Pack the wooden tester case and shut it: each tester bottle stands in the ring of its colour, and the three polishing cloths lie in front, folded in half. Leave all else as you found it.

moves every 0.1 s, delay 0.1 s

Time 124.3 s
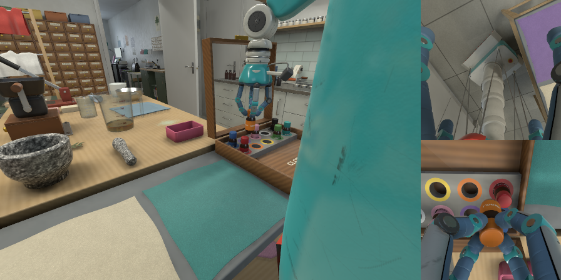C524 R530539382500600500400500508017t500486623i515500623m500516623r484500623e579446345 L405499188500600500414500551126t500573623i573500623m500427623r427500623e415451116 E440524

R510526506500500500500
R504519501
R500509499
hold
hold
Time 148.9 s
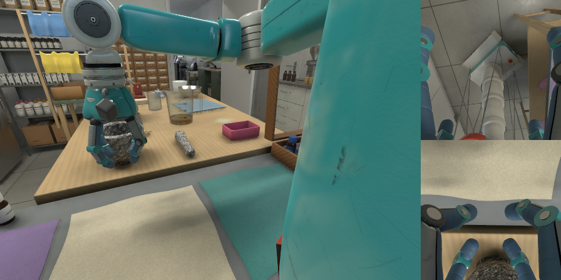C524 R454546329501600500406501534041t500473623i527500623m500527623r472500623e524497357 L405498188500600500414500551126t500573623i573500623m500427623r427500623e415451116 E440524

R455499481
R455499482
R455500486
R453502490
R452504493
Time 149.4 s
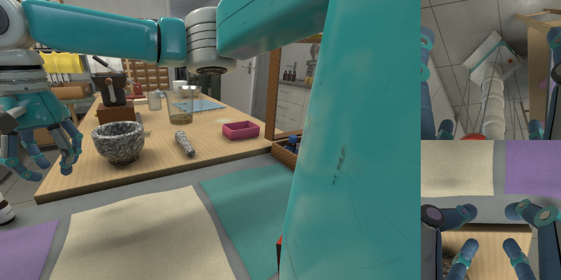C524 R429546320501600500406501534041t500473623i527500623m500527623r472500623e499499345 L405499188500600500414500551126t500573623i573500623m500427623r427500623e415451116 E440524

R453505495
R455504497
R459504497
R470503498
R481502499
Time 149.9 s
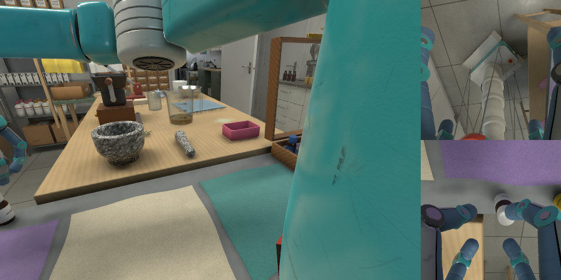C524 R405549317501600500406501534041t500473623i527500623m500527623r472500623e479495326 L405499188500600500414500551126t500573623i573500623m500427623r427500623e415451116 E440524

R491500500
hold
R500498500
hold
hold
R501502500
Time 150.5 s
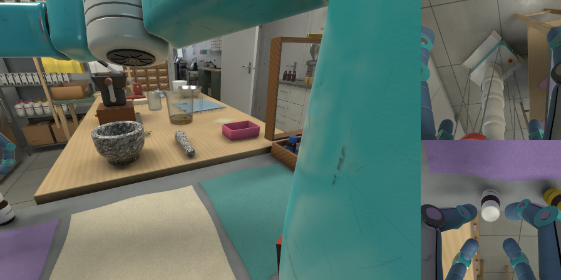C524 R402550317501600500406501534041t500473623i527500623m500527623r472500623e474493318 L405499188500600500414500551126t500573623i573500623m500427623r427500623e415451116 E440524

R501505501
R501510501
R500514500
R501516500
R501515500
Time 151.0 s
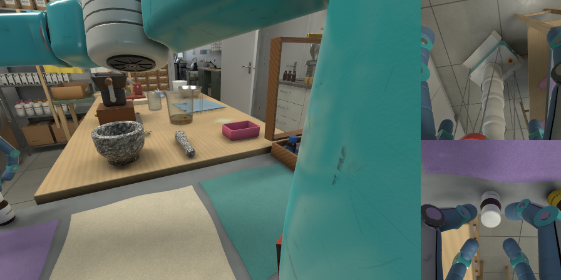C524 R402554317501600500406501534041t500473623i527500623m500527623r472500623e474495317 L405499188500600500414500551126t500573623i573500623m500427623r427500623e415451116 E440524

R501512499
R501507499
R500502500
hold
hold
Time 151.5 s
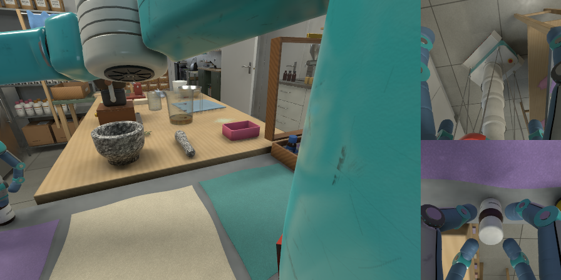C524 R402560317501600500406501534041t500473623i527500623m500527623r472500623e473498315 L405499188500600500414500551126t500573623i573500623m500427623r427500623e415451116 E440524

R501498499
Rt500504500i495500500m500496500r504500500
hold
Rt500504500i495500500m500496500r504500500
Rt500504500i494500500m500495500r504500500
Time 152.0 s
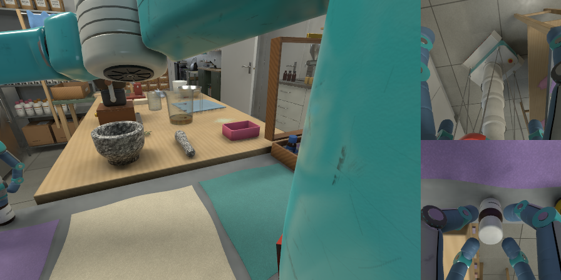C524 R402560317501600500406501534035t500476623i524500623m500524623r475500623e473498315 L405499188500600500414500551126t500573623i573500623m500427623r427500623e415451116 E440524

Rt500504500i495500500r504500500
Rt500504500i494500500m500495500r504500500
Rt500504500i494500500m500495500r504500500
Rt500504500i494500500m500495500r504500500
Rt500504500i494500499m500495500r504500500
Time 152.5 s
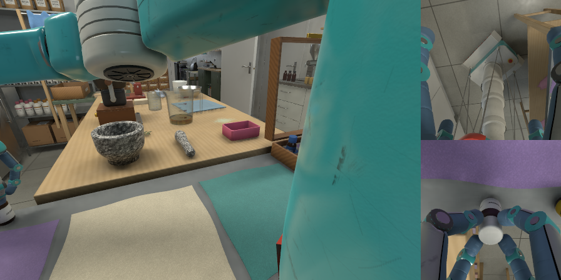C524 R402560317501600500406501534024t500481623i517500624m500519623r480500623e473498315 L405499188500600500414500551126t500573623i573500623m500427623r427500623e415451116 E440524

Rt500504500i494500499m500495500r505500500
Rt500502499i495500498m500496498r503500499
Rt500507496i488500494m500489494r511500495
Rt500512493i481500489m500482490r518500490
Rt500513493i480500488m500481489r519500489
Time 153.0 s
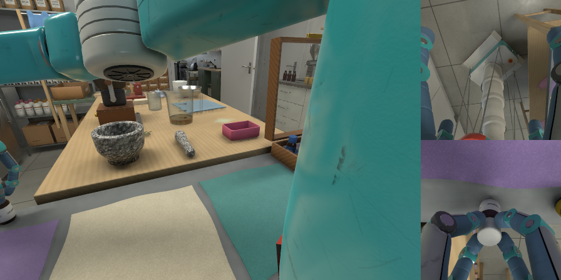C524 R402560317501600500406501534018t500484623i514500623m500515623r483500623e473498315 L405499188500600500414500551126t500573623i573500623m500427623r427500623e415451116 E440524

hold
Rt500508496i486500493m500488494r512500494
hold
hold
R501491499r513500494
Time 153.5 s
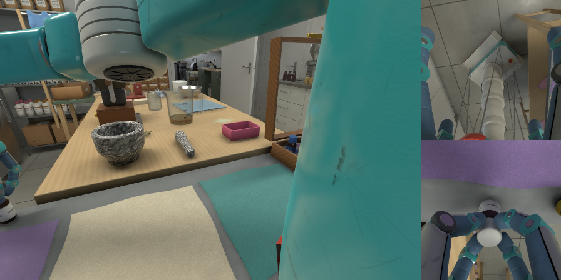C524 R402560317501600500406501534017t500484622i513500623m500515623r483500623e473498315 L405499188500600500414500551126t500573623i573500623m500427623r427500623e415451116 E440524

R501482500
R500470500
R502462500e504483514
R512460500e511485525
R524464502e520492534
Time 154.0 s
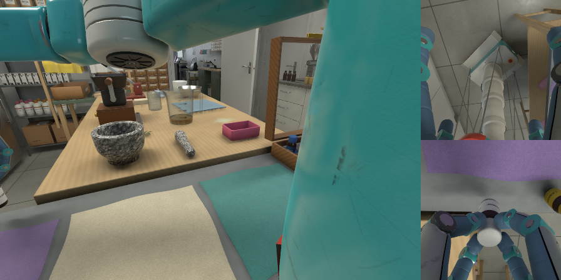C524 R402549317500600500406501534017t500484622i514500623m500515623r483500623e474493319 L405498188500600500414500551126t500573623i573500623m500427623r427500623e415451116 E440524

R538477503t500509496i485500492m500487493r514500493e530501541
R547490503t500510495i483500490m500485492r516500492
R550496503t500511494i481500489m500483491r517500491
R550496503t500512493i481500488m500482490r518500490
R551496503
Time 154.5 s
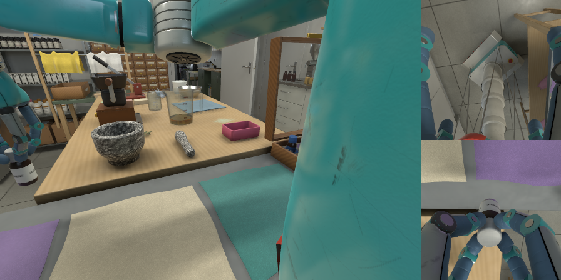C524 R421539319500600500406500535017t500485622i513500623m500515623r483500623e490494340 L405499188500600500414500551126t500573623i573500623m500427623r427500623e415451116 E440524

R550497505t500512494
R549497509
R547498513
R546499516
R546498518t500510495i484500491m500485492r516500492
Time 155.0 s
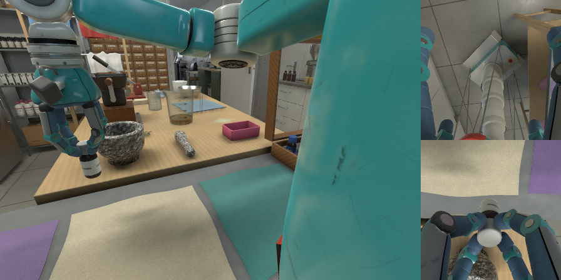C524 R448538324500600500406500534017t500485622i513500623m500515623r483500622e513496354 L405499188500600500414500551126t500573623i573500623m500427623r427500623e415451116 E440524

R546498519t500508496i487500493m500488494r513500494
R546499519
R545499518
R545498518
R545499518
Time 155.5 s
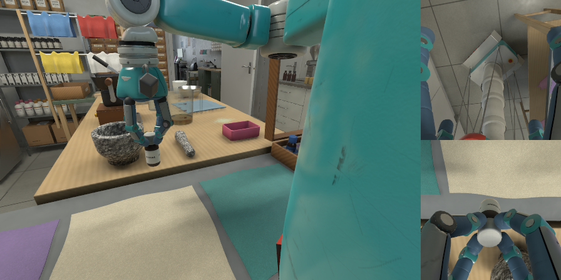C524 R472538334500600500406500534017t500485622i514500623m500515623r483500623e540491361 L405499188500600500414500551126t500573623i573500623m500427623r427500623e415451116 E440524

R545499518e550470496
R546499518e549462491
R545498518
R545499519
R545499519
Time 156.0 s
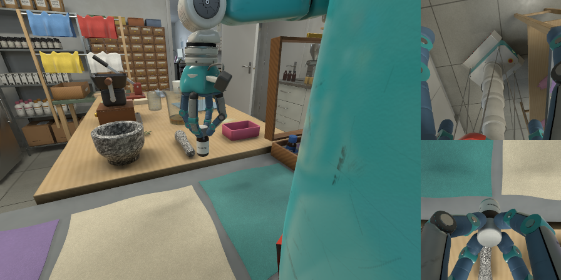C524 R497538345500600500406500534017t500485622i514500623m500515623r483500623e567473357 L405498188500600500414500551126t500573623i573500623m500427623r427500623e415451116 E440524

R546499519
R546498519
R545498519
R545498519
R545499520
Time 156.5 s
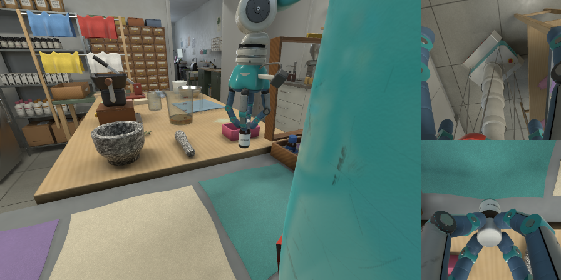C524 R522538355500600500406500534017t500485622i514500623m500515623r483500623e579443342 L405498188500600500414500551126t500573623i573500623m500427623r427500623e415451116 E440524

R545499520
R545498519
R545498519501500499500
R546499520
R545499521
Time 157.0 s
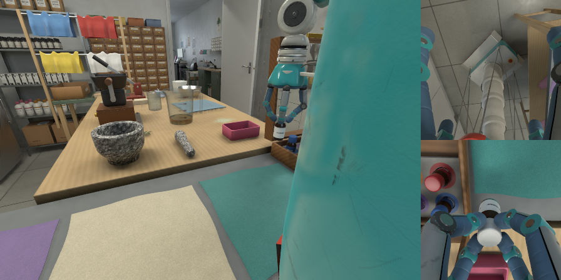C524 R546538366500600500406500534017t500485622i514500623m500515623r483500623e582432332 L405498188500600500414500551126t500573623i573500623m500427623r427500623e415451116 E440524

R544499522500500500500
R544499523
R544499524
R543499524
R542499524
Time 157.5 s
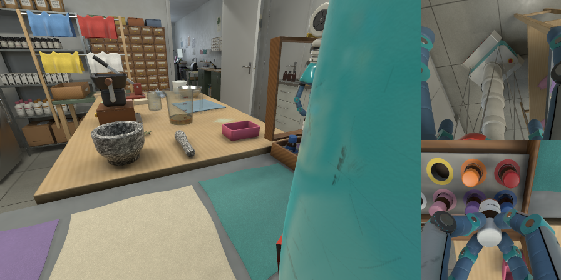C524 R573538380500600500406500535017t500485622i514500623m500515623r483500623e588435330 L405498188500600500414500551126t500573623i573500623m500427623r427500623e415451116 E440524

R542499525
R543500525501500499500
R541503523
R532514518
R520525512
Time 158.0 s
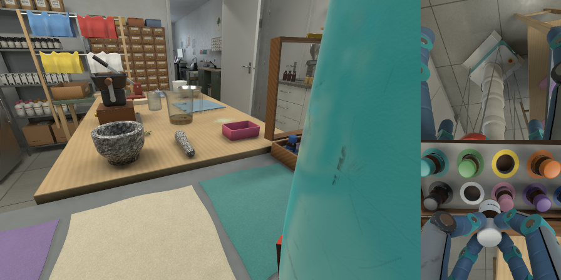C524 R593539391500600500406500535017t500485622i514500623m500515623r483500623e590441334 L405498188500600500414500551126t500573623i573500623m500427623r427500623e415451116 E440524

R510525506
R504518501
R501509499
Ri487499493r513499493
hold
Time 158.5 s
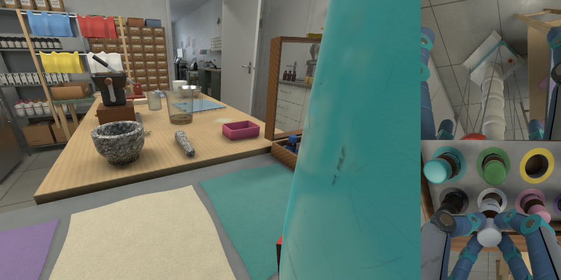C524 R598550395500600500406500534017t500485622i514500623m500515623r483500623e588449340 L405498188500600500414500551126t500573623i573500623m500427623r427500623e415451116 E440524

Ri487499493r513499493
Ri487499493r513499493
R499500499i487499493r513499493
R498503498i487499494r513499494
R499504499i487499494r513499494
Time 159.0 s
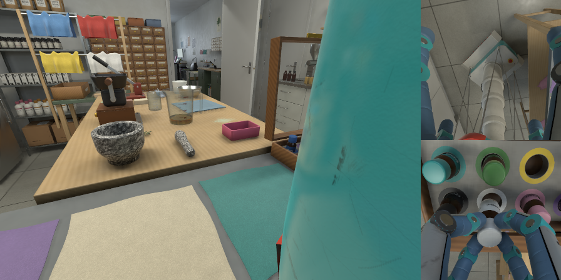C524 R598550395501600500406500534017t500485622i514500623m500515623r483500622e588449340 L405498188500600500414500551126t500573623i573500623m500427623r427500623e415451116 E440524

R500504500i487499494r513499494
R500505500i487499493r513499494
R500505499i487499493r513499494
R500505499i487499493r513499494
R500504500i487499493r513499494
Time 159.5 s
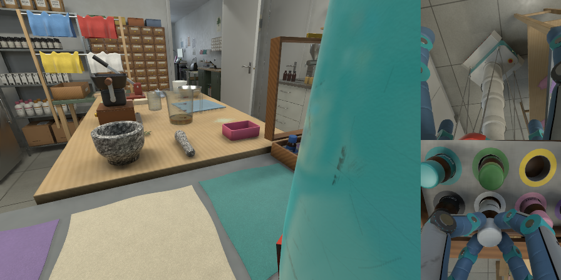C524 R598553394501600500406500534017t500485622i514500623m500515623r483500622e587450341 L405498188500600500414500551126t500573623i573500623m500427623r427500623e415451116 E440524

R501504500i487499493r513499494
R501504500i487499493r513499494
R500505500i487499493r513499493
R500505499i487499493r513499493
R500504499i487499493r513499493
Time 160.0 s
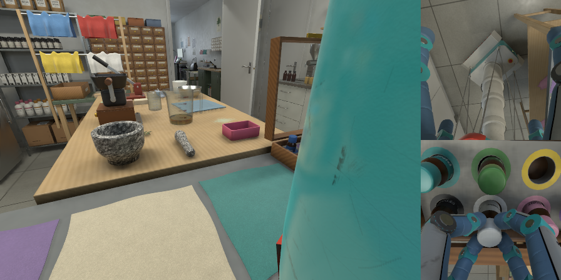C524 R598556394500600500406500534017t500485622i514500623m500515623r483500622e587452343 L405498188500600500414500551126t500573623i573500623m500427623r427500623e415451116 E440524

R501504500i487498493r513499494
R501504500i487498493r513498494
R500503500i487498493r513498494
R500499500t500509495i485498492m500485492r515498492
Rt500510495i484498492r516498492
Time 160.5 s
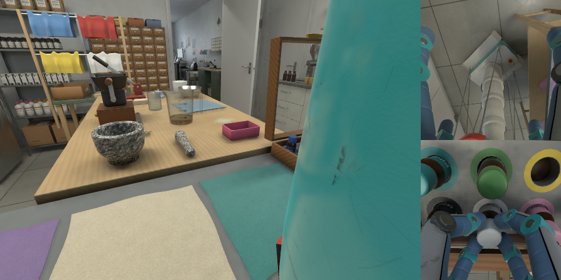C524 R598558395500600501406500534017t500484622i513500623m500515622r483500622e586454344 L405498188500600500414500551126t500573623i573500623m500427623r427500623e415451116 E440524

Ri484498492r516498492
R500499499i484498492r516498492
Ri484498491r516498492
Ri484498491r516498492
Rt500507497i489499494m500489495r511499495
